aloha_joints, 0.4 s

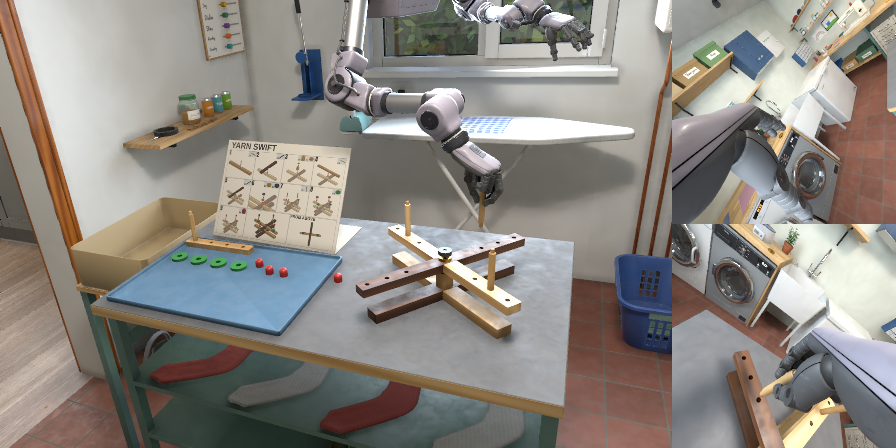R joints 2 28 91 37 -57 -15, 488 -421 211, 0 0 -100, 97 23 0, 6, tips 15 37 123, 21 58 125, 5 57 125, -12 42 56, -28 40 51. L joints -32 61 139 13 -35 28, 420 319 437, 42 2 -91, -80 47 -37, 96, tips 15 12 123, 26 -105 124, 5 -106 125, -16 -106 122, -40 -102 103. Torso joints 730. Base. Camera 982 -1516 691, -60 69 -41, 78 63 -7
[-0.556, 1.063, 2.420, 0.220, -0.618, 0.481, 1.00, 0.015, 0.012, 0.123, 0.026, -0.105, 0.124, 0.005, -0.106, 0.125, -0.016, -0.106, 0.122, -0.040, -0.102, 0.103, 0.027, 0.495, 1.587, 0.649, -0.990, -0.265, 0.06, 0.015, 0.037, 0.123, 0.021, 0.058, 0.125, 0.005, 0.057, 0.125, -0.012, 0.042, 0.056, -0.028, 0.040, 0.051, 0.730, 0.000, 0.000, 0.000]

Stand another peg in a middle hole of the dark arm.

[-0.556, 1.066, 2.420, 0.218, -0.620, 0.483, 1.00, 0.015, 0.012, 0.123, 0.026, -0.105, 0.124, 0.005, -0.106, 0.125, -0.016, -0.106, 0.122, -0.040, -0.102, 0.103, 0.026, 0.495, 1.588, 0.652, -0.986, -0.265, 0.00, 0.016, 0.048, 0.119, 0.021, 0.052, 0.122, 0.005, 0.051, 0.122, -0.012, 0.042, 0.056, -0.027, 0.040, 0.051, 0.730, 0.010, 0.009, 0.031]
